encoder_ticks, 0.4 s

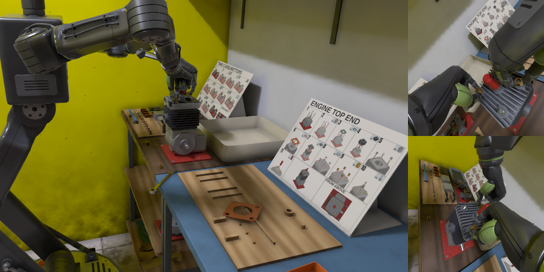R joints 113 38 -120 116 72 -29 43, 460 -32 241, 4 14 -99, 65 74 13, 1, tips 15 35 124, 16 58 126, 7 44 64, -10 41 57, -22 41 52. L joints 77 33 -73 105 55 -69 45, 530 43 240, 4 -8 -100, -89 45 -7, 0, tips 13 -37 123, 16 -60 125, 6 -44 66, -10 -41 58, -21 -40 53. Torso joints 470. Base. Camera 112 -1225 559, 34 87 -35, 94 -35 4
3336,2480,684,3366,2869,1721,2541,1,15,35,124,16,58,126,7,44,64,-10,41,57,-22,41,52,2919,2428,1218,3237,2679,1257,2559,0,13,-37,123,16,-60,125,6,-44,66,-10,-41,58,-21,-40,53,470,0,0,2048

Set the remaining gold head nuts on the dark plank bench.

3211,2520,817,3268,3255,1690,1932,0,16,47,120,18,46,121,7,45,63,-11,42,56,-21,41,51,2926,2368,1200,3259,2549,1092,2824,1,18,-50,119,17,-51,121,6,-44,63,-11,-42,56,-21,-41,51,471,0,0,2048
